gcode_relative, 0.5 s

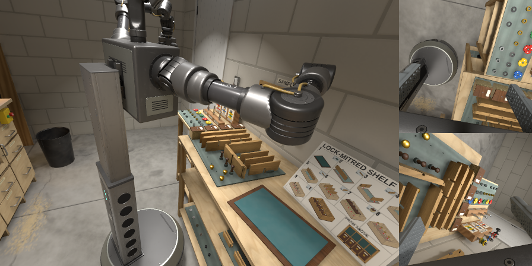R 384 -415 1240, 8 76 -65, -42 61 67, 110. L 422 402 1373, 0 0 -100, 94 -33 0, 110. Base. Camera -287 -786 1519, 59 66 -47, 77 -64 8

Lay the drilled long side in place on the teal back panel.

T1 G91 G1 X65.2 Y125.1 Z-62.3 A2.7 B-17.2 C24.2 S110.0
